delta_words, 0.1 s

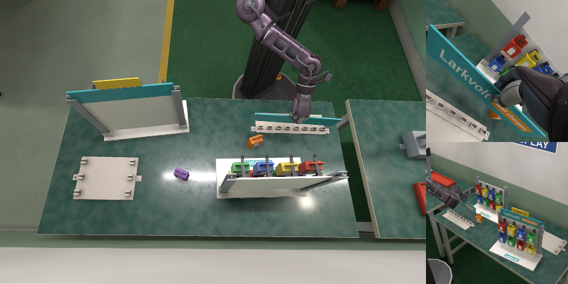R 348 729 369, 1 100 -1, -2 -1 -100, 0, tips 13 33 105, 19 46 105, 5 45 106, -8 33 50, -17 32 45. Base. Camera 920, 4 94 34, 100 -4 0

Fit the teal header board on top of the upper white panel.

R left 16 up 29 near 33 tipaway 0 close 1t501515494i499494498m500493496r500500500l501500500 B500500500
